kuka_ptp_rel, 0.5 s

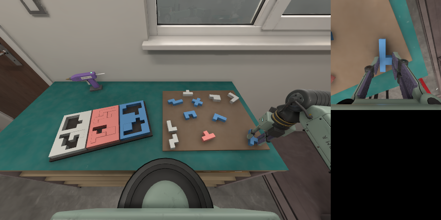R joints 114 95 -83 107 -83 95 20, 463 -420 39, 1 0 -100, -45 -89 0, 32. Torso joints 592. Base. Head 0 50. Camera 233 0 517, 64 0 -77, 0 -100 0

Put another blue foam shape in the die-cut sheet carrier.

PTP_REL {A1 -0.16, A2 2.38, A3 3.52, A4 0.10, A5 3.42, A6 2.09, A7 -0.97}
GRIP(30.8)
